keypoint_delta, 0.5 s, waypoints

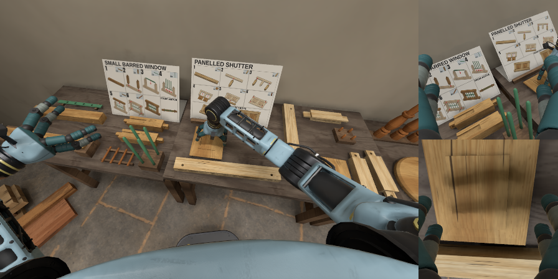R 12 605 420, -8 98 16, 99 10 -14, 112, tips 19 -66 129, 19 63 131, -19 63 131, -19 -63 131. L -352 317 279, 52 7 85, 82 25 -52, 112, tips 19 66 131, 19 -66 131, -19 -66 131, -19 66 131. Base. Camera 678, 0 83 56, 100 0 0

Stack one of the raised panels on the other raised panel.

R505550521492501465492504463t500493498i500511496m500511496r500489496 L500500500500500500500500500 B500500500
